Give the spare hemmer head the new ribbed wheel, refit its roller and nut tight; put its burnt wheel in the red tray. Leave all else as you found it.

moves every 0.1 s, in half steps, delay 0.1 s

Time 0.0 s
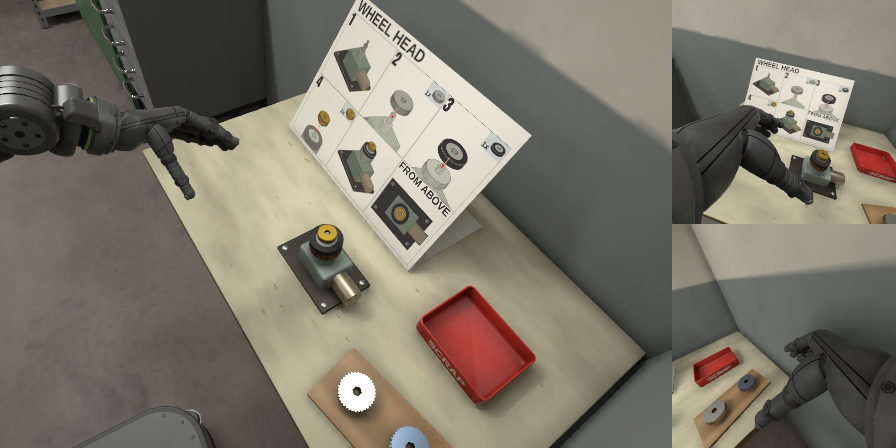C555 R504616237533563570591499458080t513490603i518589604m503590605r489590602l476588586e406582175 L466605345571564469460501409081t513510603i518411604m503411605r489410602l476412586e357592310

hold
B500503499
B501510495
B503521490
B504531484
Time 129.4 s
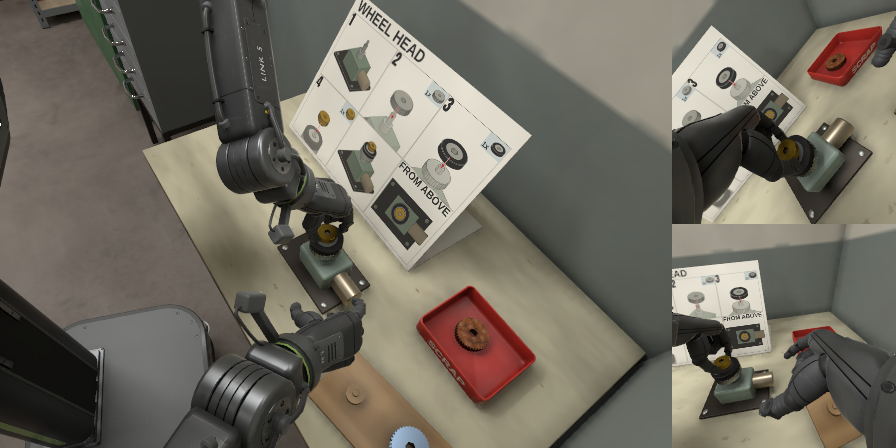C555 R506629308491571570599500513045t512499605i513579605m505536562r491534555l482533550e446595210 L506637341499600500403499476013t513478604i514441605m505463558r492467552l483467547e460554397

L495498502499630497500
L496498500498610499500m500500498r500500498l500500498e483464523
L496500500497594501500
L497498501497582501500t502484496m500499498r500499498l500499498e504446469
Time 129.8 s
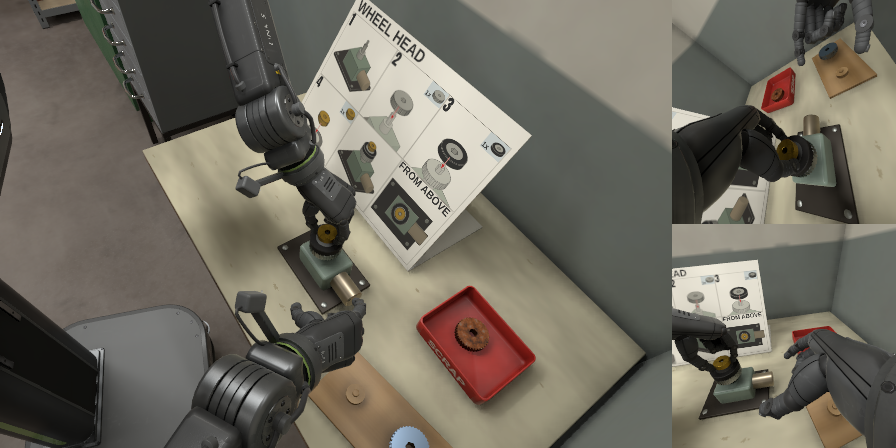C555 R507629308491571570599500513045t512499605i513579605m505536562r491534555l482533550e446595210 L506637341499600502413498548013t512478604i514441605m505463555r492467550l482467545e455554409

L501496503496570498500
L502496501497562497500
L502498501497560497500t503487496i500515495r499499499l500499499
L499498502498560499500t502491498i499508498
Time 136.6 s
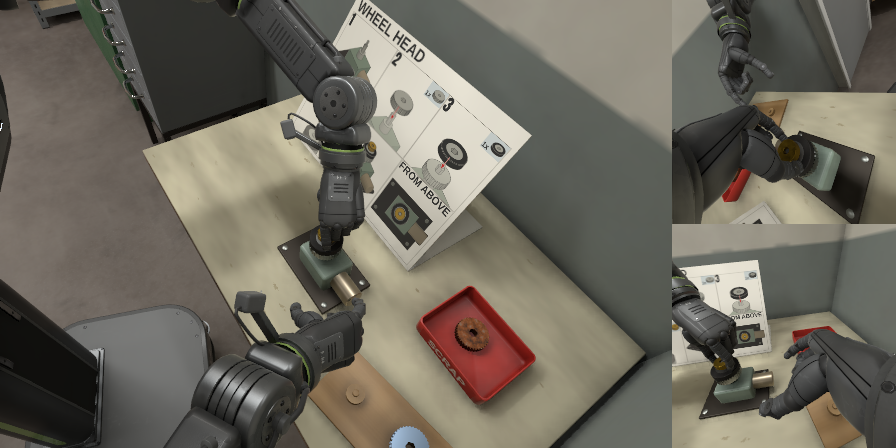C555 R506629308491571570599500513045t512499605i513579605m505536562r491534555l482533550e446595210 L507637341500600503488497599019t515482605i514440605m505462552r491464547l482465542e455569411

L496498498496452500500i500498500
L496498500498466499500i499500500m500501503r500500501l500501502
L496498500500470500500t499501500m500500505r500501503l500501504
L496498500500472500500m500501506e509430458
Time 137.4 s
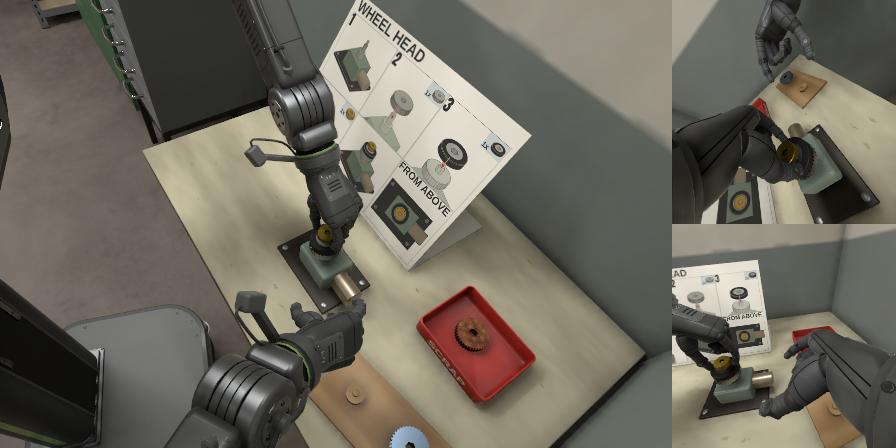C555 R507629308491571570599500513045t512499605i513579605m505536562r491534555l482533550e446595210 L506637341500600500439500580021t514484605i513438605m505463560r492466552l481466546e456545403

L494500504502438501500r500500502l501500501e490576574
L503498508502402496500l501500501
L509498510501372494500l500500501
L512498507501356494500l500500501e519576486
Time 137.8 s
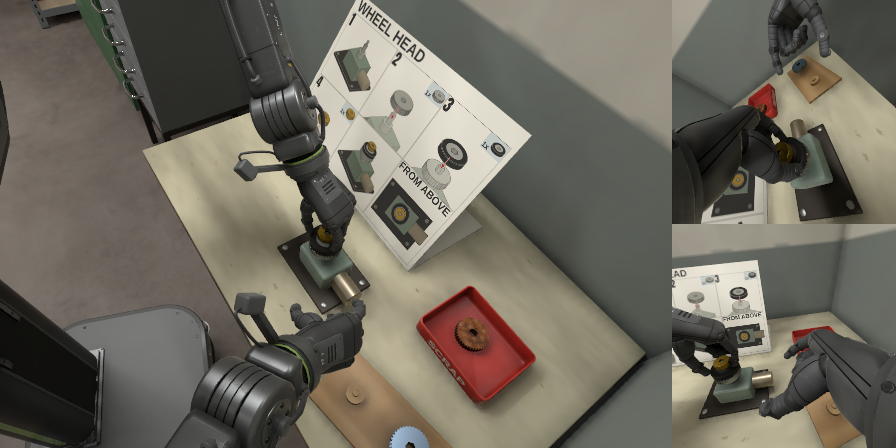C555 R506629308491571570599500513045t512499605i513579605m505536562r491534555l482533550e446595210 L504637340497600501419497559021t513484605i513437605m505464562r492466555l482466548e456549407

Re499504502 L507498503500350496500l500500501e531544437
L502498501502350496500t499498500i499499501l501501502e538516401
L496498500502350496500t500494500i500499500e536486374
L495498502503354499500e529470360
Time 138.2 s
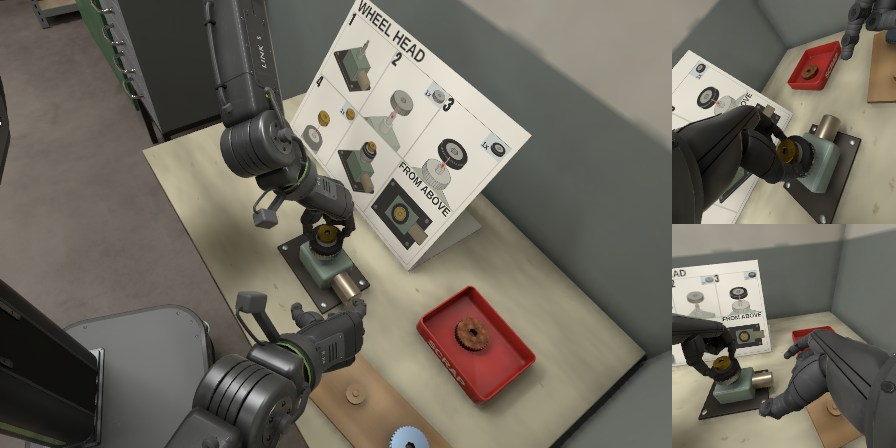C555 R507629308491571570599500513045t512499605i513579605m505536562r491534555l482533550e446595210 L507637341499600499402499483020t513484605i513438605m505464562r492466555l482467549e460558401

L495498502503392499500t500497499i500505499
L495496502503446499500t500492498i500511498m500500499r500500499l500500499
L495496502502518501500t501486496i502516496m500500497r500500497l500500498
L496498505502580501500t501484496i502517496
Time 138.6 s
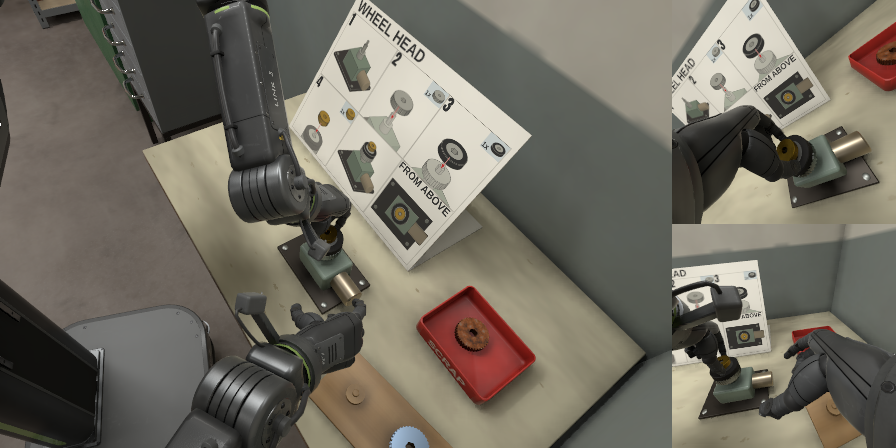C555 R507629307491571570599500513045t512499605i513579605m505536562r491534555l482533550e446595210 L507637341500600499432500427015t513479604i513440605m505464562r492466555l482467550e463555384

L495498502502620501500i502517496m500500497l501500498e480494592
L493498501500640500500t501484495m500500497r500500498l501500498e470526626
L495498502500646500500r500500498
L497498503498646499500i503517495m500500497r500500498l500500498
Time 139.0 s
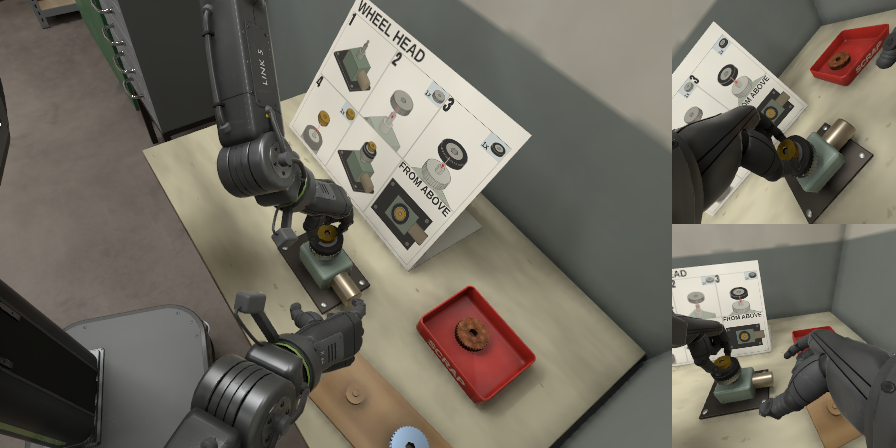C555 R506629308491571570599500513045t512499605i513579605m505536562r491534555l482533550e446595210 L507637341499600500404499472013t513478604i512441605m505464558r492466552l483467547e461554395

L497496503499612497500
Lt497485496m500500498r500500498l500500498
L497496501499528497500
Lt494486496m500499498r500499498l500499498
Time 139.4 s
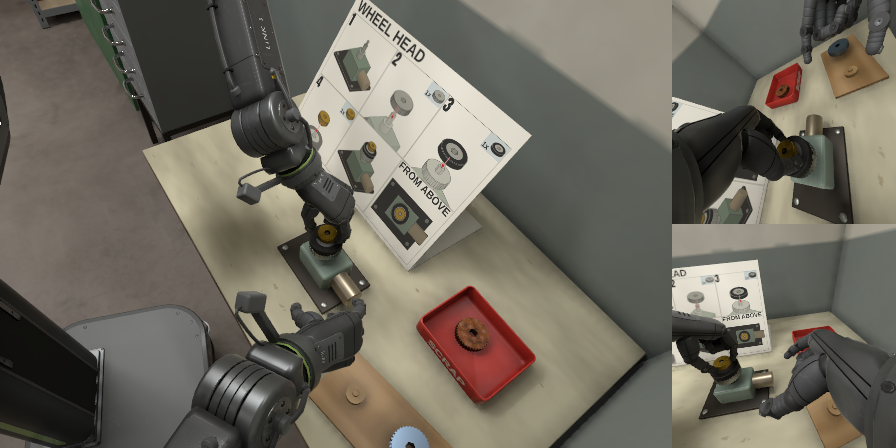C555 R507629308491571570599500513045t512499605i513579605m505536562r491534555l482533550e446595210 L506637341500600501407499537012t517477604i513441605m505463555r492467550l482467545e456554408

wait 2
Lt496491498i502510498
Lt499499500i500502500m500500501
Lt500501500i500499500l500500501
Lt500501500i500499500
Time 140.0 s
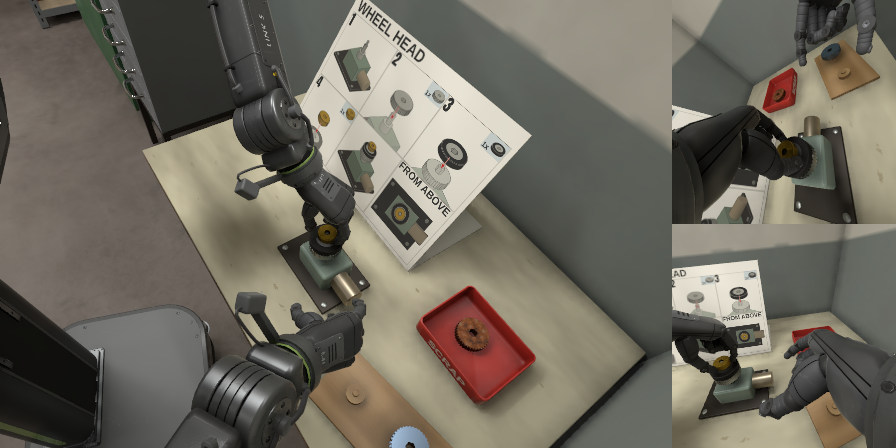C555 R507629307491571570599500513045t512499605i513579605m505536562r491534555l482533550e446595210 L506637341500600500408500540013t517477604i513441605m505463553r492466548l482466543e456554409

Lt499502500i500498500
Lt499502500i500498500
Lt499504500i500497500
Li500498500
Lt498504500m500501503r500501503l500501502
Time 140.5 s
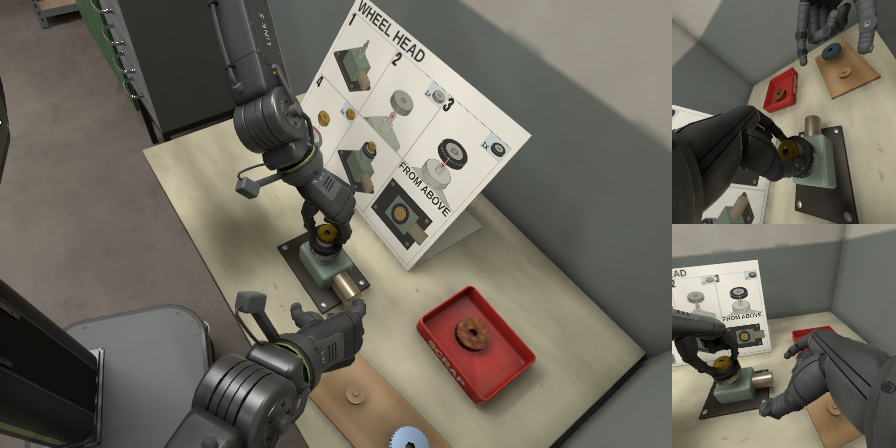C555 R507629308491571570599500513045t512499605i513579605m505536562r491534555l482533550e446595210 L506637341500600500408500540018t517481604i513438605m505463554r492466548l482466544e456554409

Lt497503500m500500505l500501503
L497500501494496499500t497502500m500500505r500501503
L497500503484488497500m500500505r500499504
L498500506473480493500t498501500r500499503l501500501
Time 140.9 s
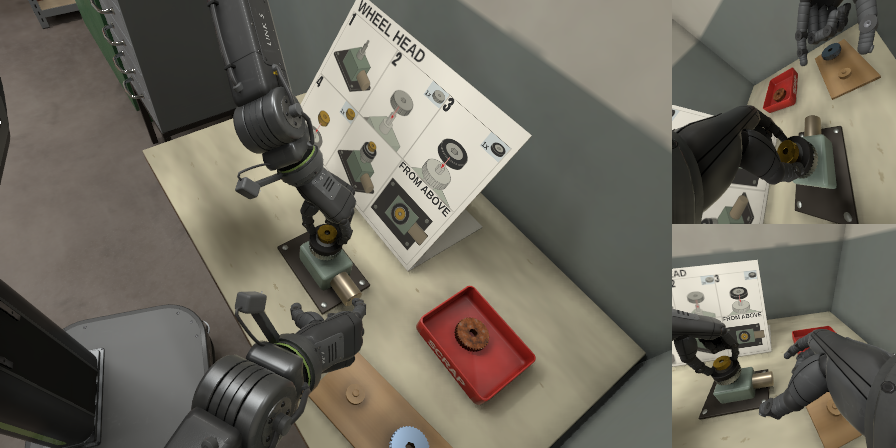C555 R507629308491571570599500513045t512499605i513579605m505536562r491534555l482533550e446595210 L506637341500600500408500540022t514485604i513437605m505463558r492467551l482467547e456554409

L497500507465474491500m500500503r500499503l501500501
L497500507461472490500l500500501
L497500507459470489500l500500501
L496502505459470489500l500500502
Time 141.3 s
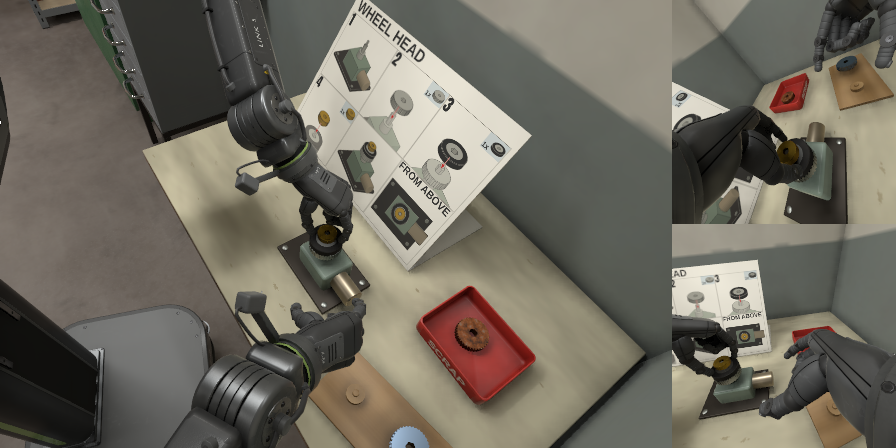C555 R506629308491571570599500513045t512499605i513579605m505536562r491534555l482533550e446595210 L506637341505598483404510527023t512485604i513436605m505463562r492466555l482467548e452563417

L496504505459470489500
L496506505459470489500
L496508505460470487500t501501500e462582523
L497510503460470487500e460584518
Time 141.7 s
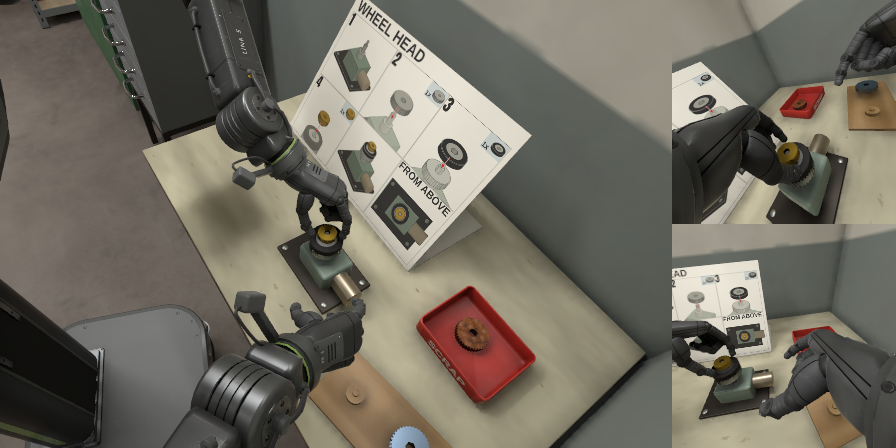C555 R506629308491571570599500513045t512499605i513579605m505536562r491534555l482533550e446595210 L506636341515592464402519508022t512485604i513436605m505463562r492466555l482467550e446576424

L497510501460470487500t501502501
L497510501459470489500
L497510501459468489500t499504501
L497510501461468490500
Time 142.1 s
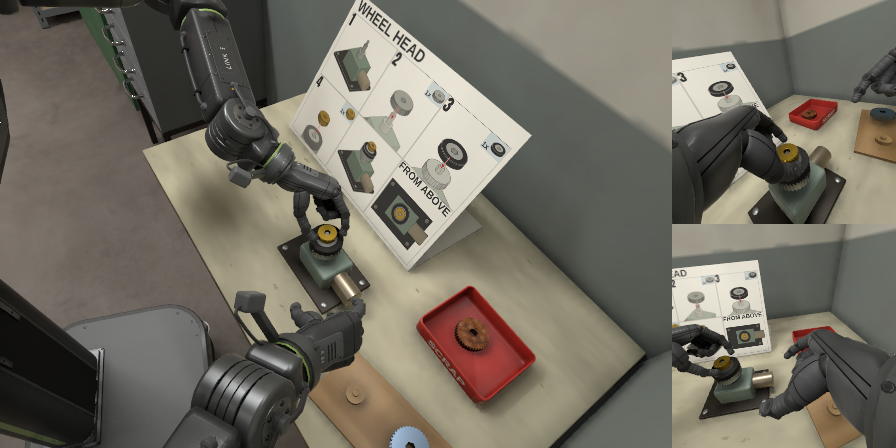C555 R506629308491571570599500513045t512499605i513579605m505536562r491534555l482533550e446595210 L507636341527581448404524487020t515483604i513436605m505463562r492466555l482467550e439588427

L496510500461468490500t497505501
L496508500462470488500t496505501e461574485
L496508500460470487500t495505500e460572481
L496508498460470487500e463570475
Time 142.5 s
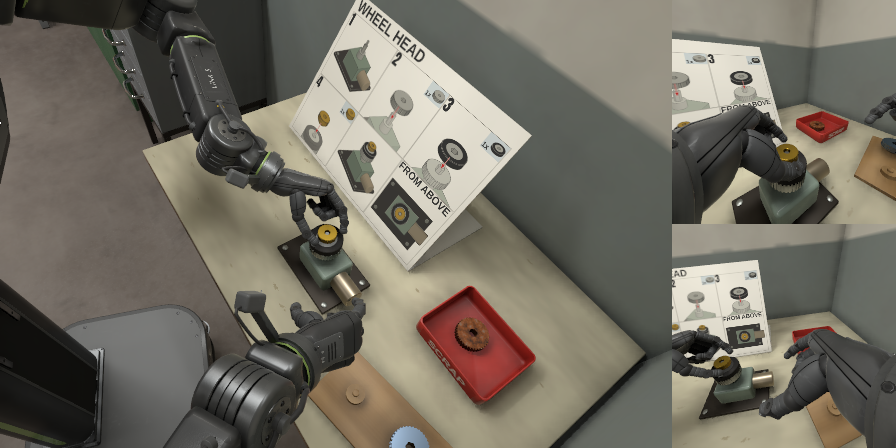C555 R506629308491571570599500513045t512499605i513579605m505536562r491534555l482533550e446595210 L507637341541567438409523465022t516484605i513436605m505463562r492466555l482467550e432601426

L497510497460470487500t495505500e463570469
L495510496461468490500t495504500e465566465
L495508496461468490500e459572459
L494506498459470489500t496501500e448580449
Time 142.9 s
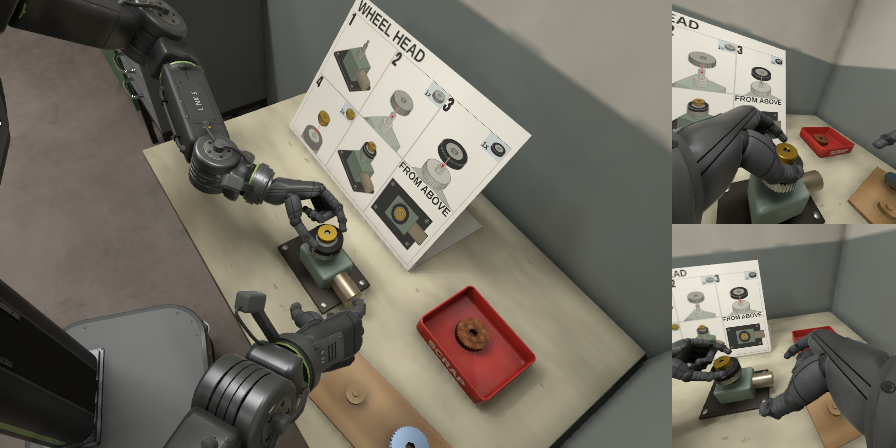C555 R506629308491571570599500513045t512499605i513579605m505536562r491534555l482533550e446595210 L507637341556549433418519446025t513487605i513436605m505463562r492466555l482467550e427611422

L495506496460470487500e435588438
L496506498460468487500t498500499e429588426
L494506498462468488500t499499499e428584415
L496506498465472490500t501498499e435570418
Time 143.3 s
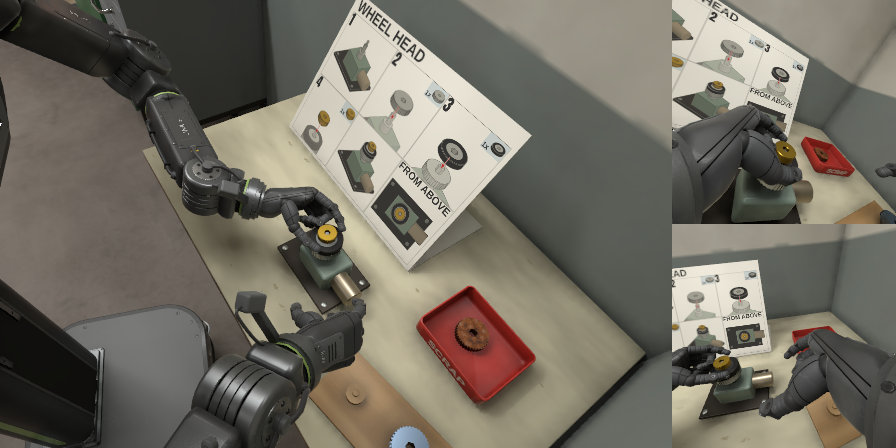C555 R506629308491571570599500513045t512499605i513579605m505536562r491534555l482533550e446595210 L507637341569530434429509430026t510488605i513436605m505463562r492466555l482467550e417624414

L497504497476480494500t502498500r499501501
L499504497t503499500
hold
Lt501496500i500505500r500500501
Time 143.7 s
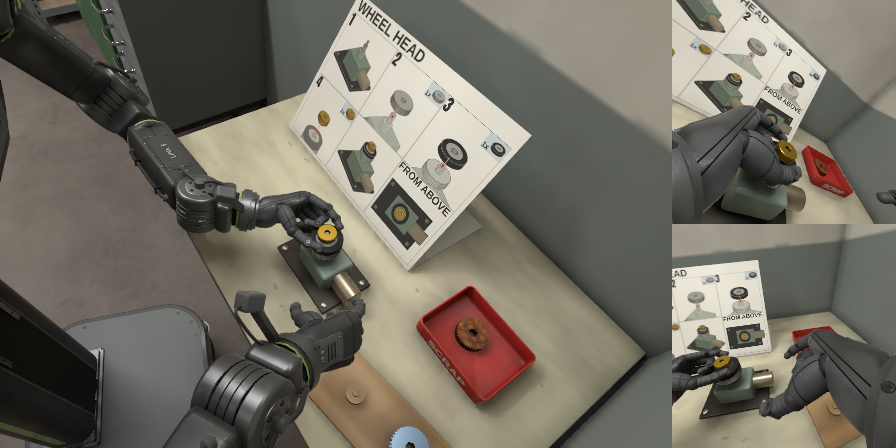C555 R506629308491571570599500513045t512499605i513579605m505536562r491534555l482533550e446595210 L507637341578518440439501421024t512486604i513436605m505463562r491466555l482467550e409632404

L500500496498500499500
Lt500496500i500505500
Lt500496500
hold
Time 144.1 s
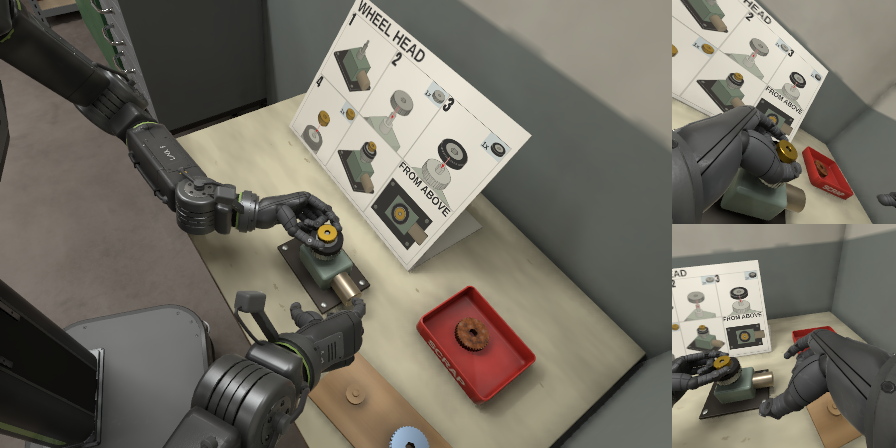C555 R506629308491571570599500513045t512499605i513579605m505536562r491534555l482533550e446595210 L507638341578518440439500420018t513483604i513441605m505463562r491466555l482467550e409633404

Lt500493499i501510498m500500499r501500500
Lt502479494i504523492m500500497r500500498l500500498
Lt504468487i506533484l501500498
L499498497498506499500t505460479i507539476m500500497r500500498e496502500
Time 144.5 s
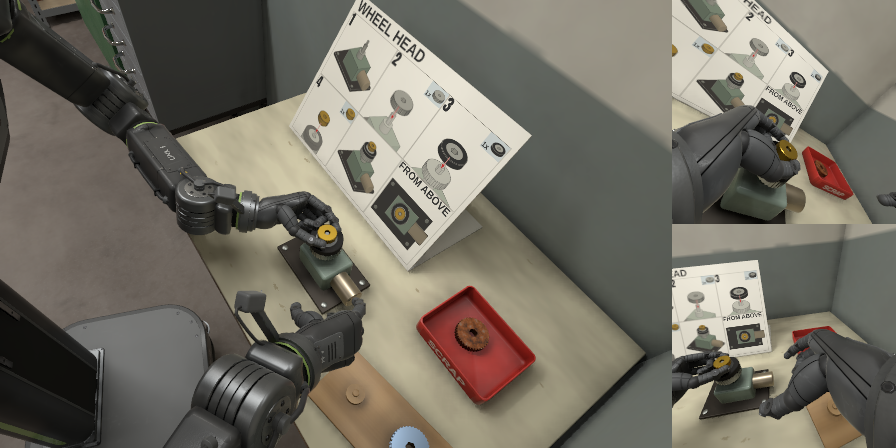C555 R506629308491571570599500513045t512499605i513579605m505536562r491534555l482533550e446595210 L507638341578518440439500420013t513479604i514444605m505463561r492466554l482467549e409633404

L499498497498522499500t507455472i508542469m500500497r500500498l501499498e486498513
L498498499498536499500t507452468i510543467r500500498e481494524
L500500500500548500500i510544467m500500498r500500498l500500498e481490533
L499500502498552499500i511545466m500500498r500499498l500500498e490484539
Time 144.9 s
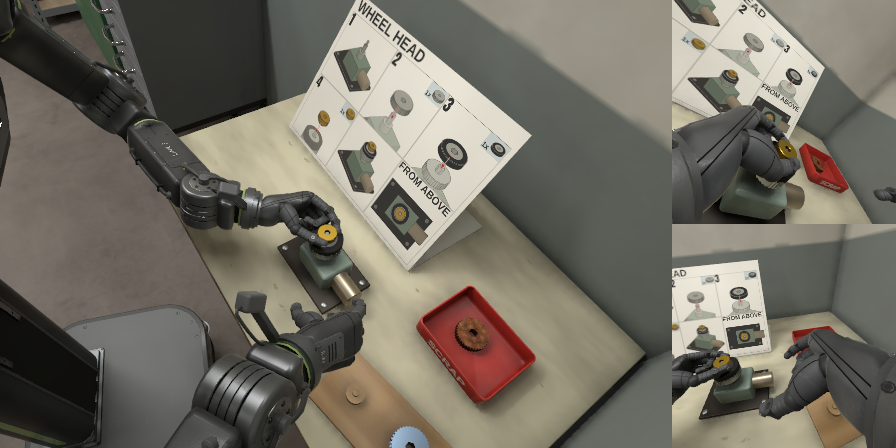C555 R506629308491571570599500513045t512499605i513579605m505536562r491534555l482533550e446595210 L507638341573518434433500426011t513477604i513445604m505462557r492465551l483466547e407633405

L499498502498552499500m500500498e502478542
L499498502498552499500
L501498503498552499500t506455469m500500498r500500499l500499498
L502498501498554499500
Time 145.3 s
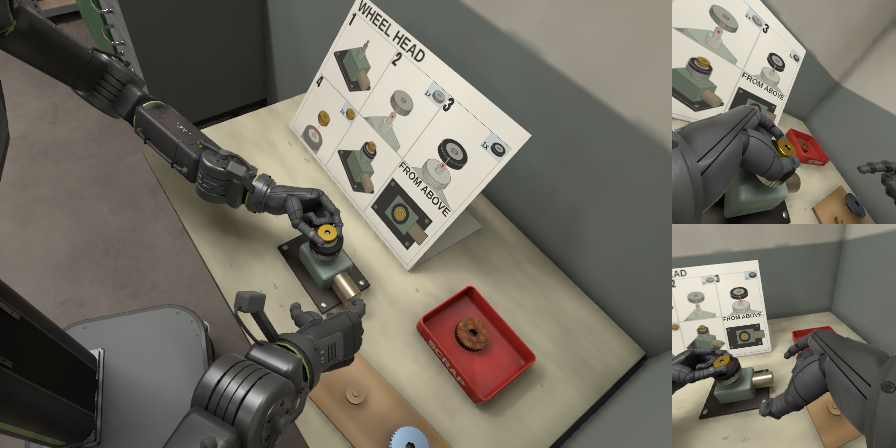C555 R506629308491571570599500513045t512499605i513579605m505536562r491534555l482533550e446595210 L507638341552518416415500448010t514476604i513444604m505462555r492464548l482466545e407629412

L502498501496554500500
L502498501496554500500
L503498499497554501500
L503498499497554501500
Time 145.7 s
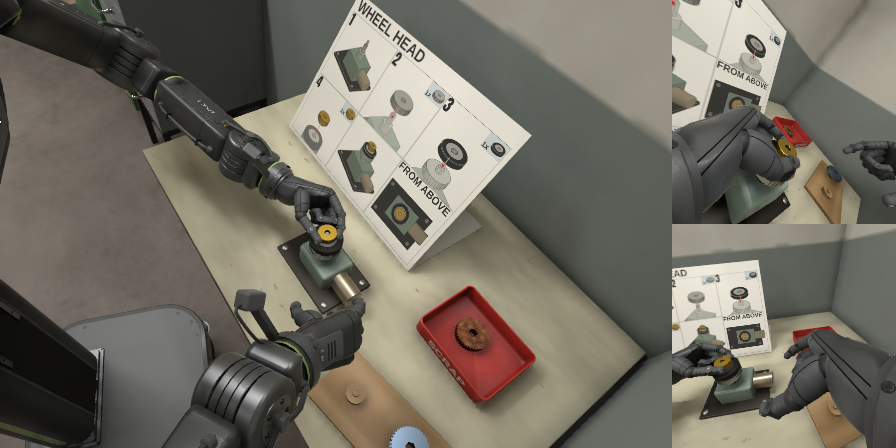C555 R506629308491571570599500513045t512499605i513579605m505536562r491534555l482533550e446595210 L507638341526518405404501474011t514476604i513444604m505462553r492463547l482466543e415620421

L503498499497554501500
L503498499497548501500
L501498498497534501500
hold
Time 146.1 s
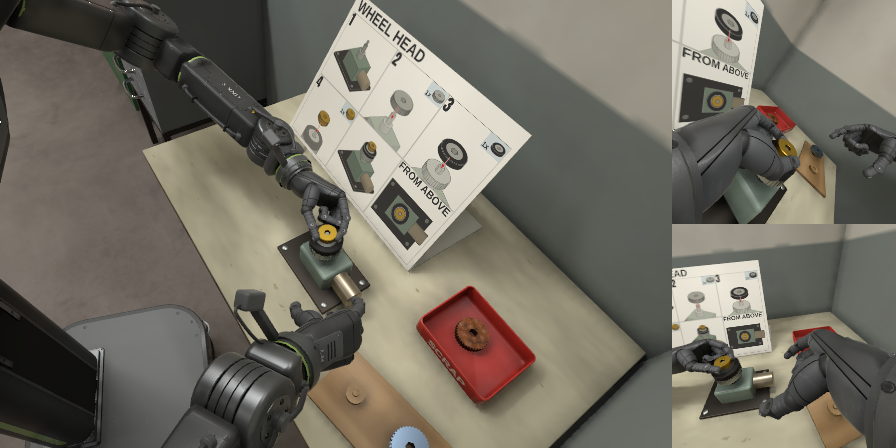C555 R506629308491571570599500513045t512499605i513579605m505536562r491534555l482533550e446595210 L506638341499518402400500501011t514476604i512443604m505462553r492464546l482466543e424611424

L499498497497510501500
hold
hold
Lt504458474i510543473r500500501
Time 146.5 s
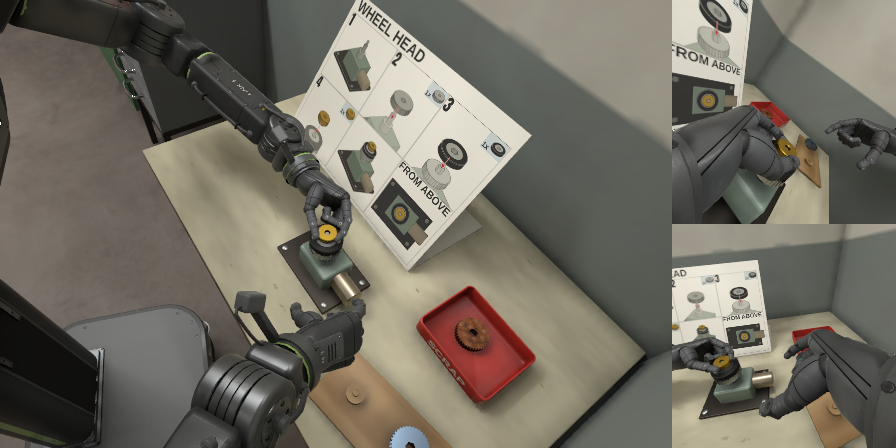C555 R506629308491571570599500513045t512499605i513579605m505536562r491534555l482533550e446595210 L506638341492519402400500508010t514476604i512443604m505462553r492464546l482465543e427610424

Lt501481493i504521493
Lt500501500i500499500r500500501
Li499498500r499500500
Lt500500499i499497500r499500500
Lt500501499i500498500r500500499
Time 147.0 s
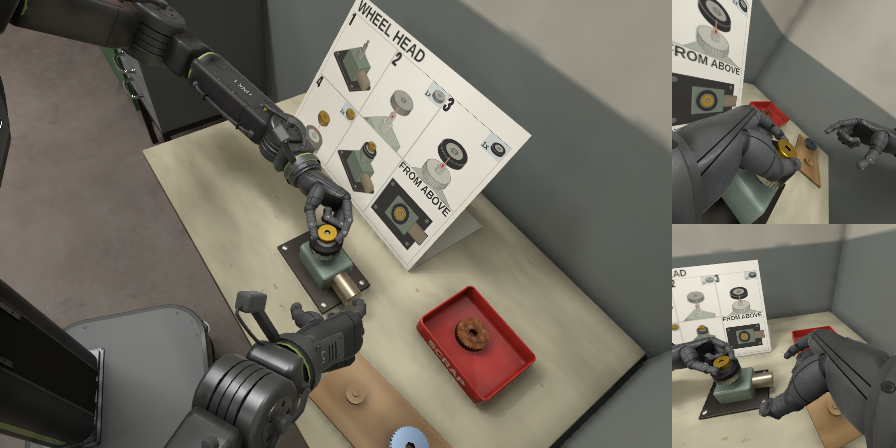C555 R507629308491571570599500513045t512499605i513579605m505536562r491534555l482533550e446595210 L507638341491518402400500509014t514479604i513442605m505462553r492464546l482465543e427610423

Lt500503500i500496500r501500500
Lt499512500i500491500m500500503r500501502l501502502
Lt499510500m500501507r500502507l500501504
Lt499506500i500496500m500501506
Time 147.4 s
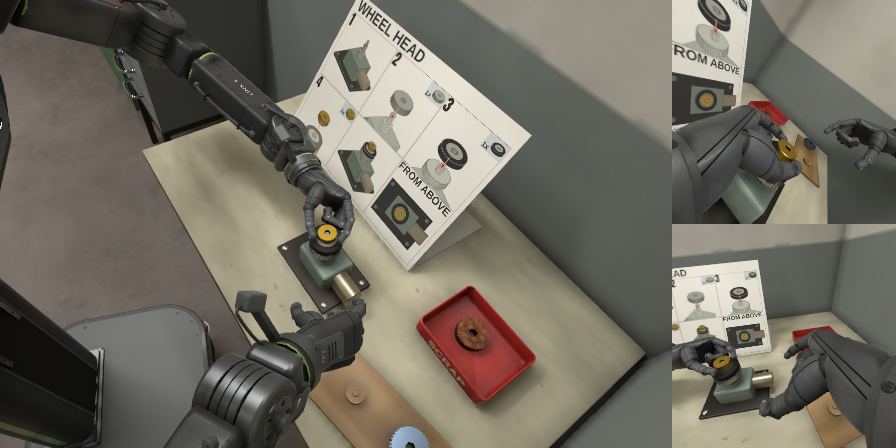C555 R507629308491571570599500513045t512499605i513579605m505536562r491534555l482533550e446595210 L507638341491517402400500510021t514483604i513436605m505462554r492464547l482466543e427610423

Lm500501507r499501509l500500502
L498498504t499505501i500494501m500500505r499500508l500500501
L500494511t499511501i500489501m500500503l500500501
L500488526t500511500i500489500r500499505l500500501
